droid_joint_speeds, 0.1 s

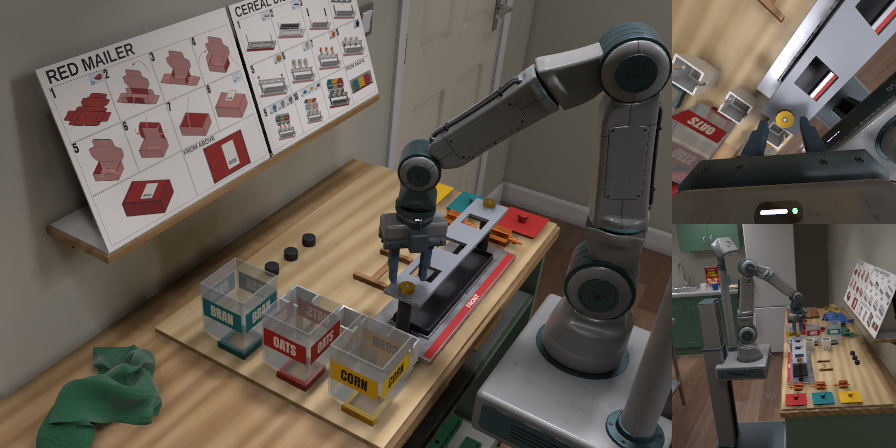R joints -11 1 13 131 -1 48 70, 362 134 182, 1 0 -100, -71 -70 0, 44. Torso joints 481. Base. Camera -116 1111 967, 46 -71 -54, -82 -57 4

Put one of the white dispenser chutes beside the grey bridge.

[-0.13, 0.24, 0.05, -0.42, -0.09, 0.16, 1.10, 0.60, 0.000, 0.000, 0.000, 0.00]
